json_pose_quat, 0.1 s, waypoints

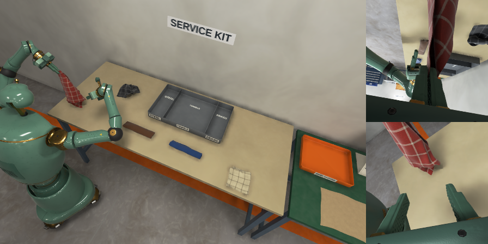R 500 -195 209, 8 76 -64, 93 -29 -22, 60. L 501 31 342, 0 -74 -67, 100 -3 4, 2. Base. Camera -287 -1095 1287, 60 17 -78, 35 -93 7
{"right": {"position": [0.500, -0.195, 0.209], "rotation": [0.325, -0.758, -0.497, -0.269], "gripper": 0.060}, "left": {"position": [0.501, 0.031, 0.342], "rotation": [0.295, 0.663, 0.629, -0.278], "gripper": 0.002}, "base": [0.000, 0.000, 0.000]}

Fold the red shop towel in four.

{"right": {"position": [0.500, -0.192, 0.166], "rotation": [0.372, -0.656, -0.557, -0.349]}, "left": {"position": [0.501, 0.034, 0.354], "rotation": [0.242, 0.674, 0.658, -0.234], "gripper": 0.000}}
